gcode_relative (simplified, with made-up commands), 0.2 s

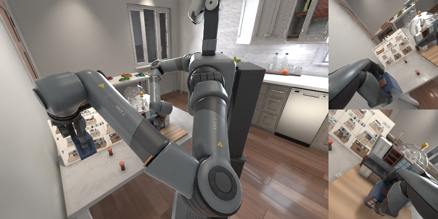R 354 -89 974, 1 1 -100, 76 -65 0, 44, tips 17 15 124, 26 76 125, 6 76 124, -14 43 57. L 463 381 1245, 2 1 -100, -83 56 -1, 44, tips 17 -15 124, 26 -76 124, 6 -76 124, -14 -43 56. Base. Camera 114 673 1524, 19 -87 -45, -98 -19 -5

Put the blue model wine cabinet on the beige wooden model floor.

T1 G91 G1 X0.1 Y0.0 Z-3.9 A0.0 B0.0 C0.3 S30.0
T2 G91 G1 X0.0 Y0.0 Z0.0 A0.0 B0.0 C0.0 S29.6
